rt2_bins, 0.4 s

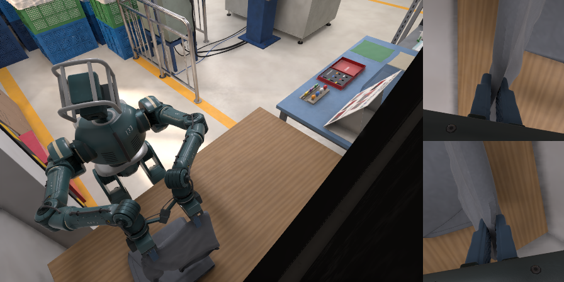R 619 -109 1104, 35 -2 -94, 94 -3 35, 8. L 620 64 1109, 37 -1 -93, -93 4 -37, 8. Base. Camera 942 -67 1945, -53 37 -76, 61 79 -5

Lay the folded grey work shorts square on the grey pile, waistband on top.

0 128 128 128 128 128 128 245 128 128 128 128 128 128 244 128 108 126
